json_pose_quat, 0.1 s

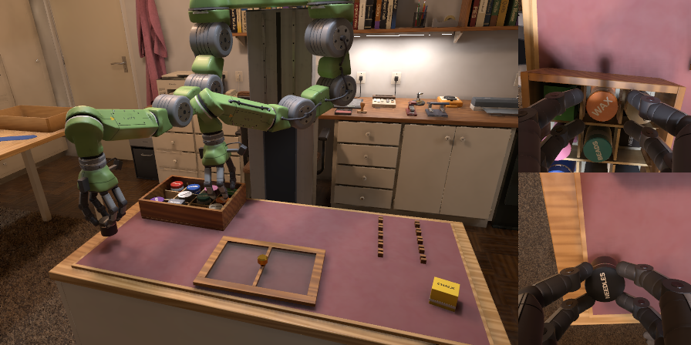R 617 -299 902, 0 0 -100, 2 100 0, 23, tips 19 -19 146, 18 20 147, -18 19 146, -18 -19 146. L 405 -55 911, -1 10 -100, 100 5 0, 44, tips 18 30 146, 18 -30 147, -18 -29 147, -18 30 147. Base. Camera 1261 340 1374, -87 -29 -40, -30 95 -3
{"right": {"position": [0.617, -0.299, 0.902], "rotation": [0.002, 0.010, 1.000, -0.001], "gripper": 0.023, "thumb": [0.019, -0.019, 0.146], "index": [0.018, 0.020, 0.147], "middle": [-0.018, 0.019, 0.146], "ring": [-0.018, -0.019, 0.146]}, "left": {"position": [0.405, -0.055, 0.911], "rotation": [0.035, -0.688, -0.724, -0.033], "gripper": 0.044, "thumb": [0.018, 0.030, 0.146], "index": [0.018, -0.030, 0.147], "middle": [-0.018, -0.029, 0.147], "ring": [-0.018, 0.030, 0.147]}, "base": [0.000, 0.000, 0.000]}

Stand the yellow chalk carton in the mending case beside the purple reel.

{"right": {"position": [0.598, -0.278, 0.939], "rotation": [0.011, 0.010, 1.000, -0.001], "gripper": 0.008, "thumb": [0.018, -0.013, 0.144], "index": [0.018, 0.009, 0.143], "middle": [-0.018, 0.010, 0.143], "ring": [-0.018, -0.010, 0.143]}, "left": {"position": [0.423, -0.007, 0.921], "rotation": [0.036, -0.696, -0.716, -0.033], "gripper": 0.046, "thumb": [0.018, 0.031, 0.146], "index": [0.018, -0.031, 0.147], "middle": [-0.018, -0.031, 0.147], "ring": [-0.018, 0.031, 0.147]}}
